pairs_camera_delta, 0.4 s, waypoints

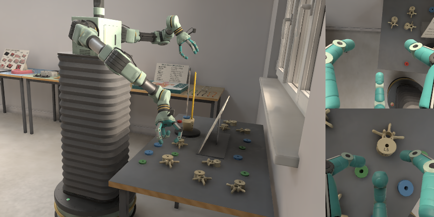R 23 156 1233, 11 91 -41, -98 16 9, 53, tips 0 -35 136, 42 24 147, 18 -10 95. L 193 -362 1785, 55 82 17, 21 6 -98, 89, tips 0 56 146, 49 -29 147, -39 -23 147. Base. Camera 523, 5 -97 -25

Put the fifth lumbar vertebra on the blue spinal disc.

R: position x=-8 y=+15 z=-35 rotation rx=-1.3 ry=+5.9 rz=+0.8 grip=-1 thumb thumb_x=+0 thumb_y=+0 thumb_z=+1 index index_x=+0 index_y=-1 index_z=+0 middle middle_x=+0 middle_y=+0 middle_z=+0 | L: position x=+0 y=+0 z=+1 rotation rx=+0.0 ry=-0.1 rz=+0.1 grip=-1 thumb thumb_x=+0 thumb_y=+0 thumb_z=+0 index index_x=+0 index_y=+0 index_z=+0 middle middle_x=-1 middle_y=+0 middle_z=+0 | base forward=+0 left=+1 turn_left=+0.0
